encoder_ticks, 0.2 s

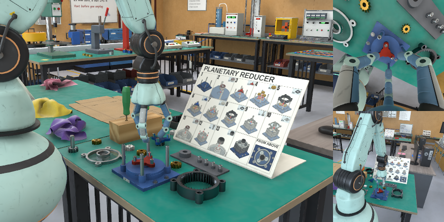R joints 14 23 133 1 20 71, 339 -90 123, 0 -2 -100, 7 -100 2, 47, tips 0 -32 146, 27 16 147, -27 16 146. Torso joints 319. Base. Camera -235 -821 452, 63 73 -27, 75 -66 0
2208,2305,3564,2055,2272,2859,47,0,-32,146,27,16,147,-27,16,146,319,0,0,2048

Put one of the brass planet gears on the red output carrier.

2208,2324,3483,2058,2338,2744,48,0,-32,146,28,16,147,-28,16,146,319,0,0,2048
